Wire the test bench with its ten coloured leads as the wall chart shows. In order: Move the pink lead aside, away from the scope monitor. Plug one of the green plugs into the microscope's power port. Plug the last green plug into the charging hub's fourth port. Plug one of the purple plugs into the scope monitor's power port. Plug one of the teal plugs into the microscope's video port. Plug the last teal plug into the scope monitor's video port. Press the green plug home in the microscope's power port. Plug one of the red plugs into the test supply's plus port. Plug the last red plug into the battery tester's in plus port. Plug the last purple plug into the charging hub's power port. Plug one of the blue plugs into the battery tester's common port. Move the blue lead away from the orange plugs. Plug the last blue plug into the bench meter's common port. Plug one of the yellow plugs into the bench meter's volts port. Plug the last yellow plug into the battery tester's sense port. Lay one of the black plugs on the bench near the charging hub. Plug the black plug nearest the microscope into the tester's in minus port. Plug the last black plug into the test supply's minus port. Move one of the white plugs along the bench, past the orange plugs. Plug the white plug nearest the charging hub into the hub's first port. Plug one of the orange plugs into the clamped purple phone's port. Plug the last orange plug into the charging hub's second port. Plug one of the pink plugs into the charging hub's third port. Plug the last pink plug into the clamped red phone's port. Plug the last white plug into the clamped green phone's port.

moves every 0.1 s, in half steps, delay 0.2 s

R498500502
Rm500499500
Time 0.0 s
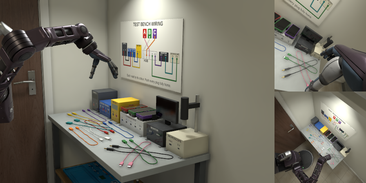C511 R468546575500600500597500525080t513490603i518589604m503590605r489590602l476588586e405512516

Ri498500500m500484499r500491501l500498501
Ri496500500m500463488r500464495l502480506
Ri496500500m501453468r502447473l505455497
Ri497500500m502466463r502458456l506449473
Rl503469461
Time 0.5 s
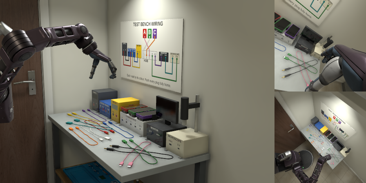C511 R468546575500600500597500525077t513490603i516589604m503570603r489575603l477582589e405512516

Rl502491469
Rm500499495l500500489
Rm500500496r500500496l501500496
R498492502r500501497
